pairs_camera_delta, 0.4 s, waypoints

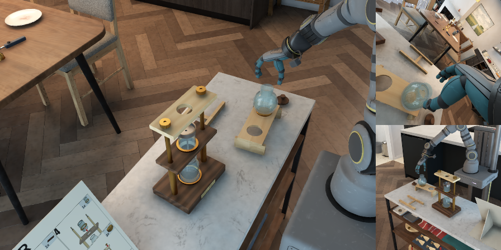R 252 -147 1089, 5 73 68, -79 -39 48, 59, tips 13 4 105, 18 75 106, 3 75 106. Base. Camera 843, -5 -72 -69

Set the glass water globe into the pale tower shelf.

position x=-2 y=+35 z=+30 rotation rx=+0.1 ry=-0.3 rz=-0.4 grip=+1 thumb thumb_x=-1 thumb_y=+0 thumb_z=+0 index index_x=+0 index_y=+0 index_z=+0 middle middle_x=+0 middle_y=+0 middle_z=+0 | base forward=+0 left=+0 turn_left=+0.0
